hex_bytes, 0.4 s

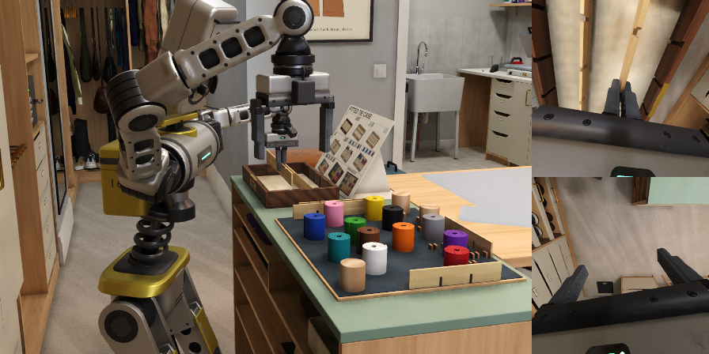R 43 212 1031, 0 100 0, 90 0 43, 110. L 48 505 2139, 0 100 0, -98 0 -21, 4. Base. Camera 602, 0 24 97, 100 1 0

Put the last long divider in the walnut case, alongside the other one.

80080080080080080000080582C8E48038017E4FF5800800800
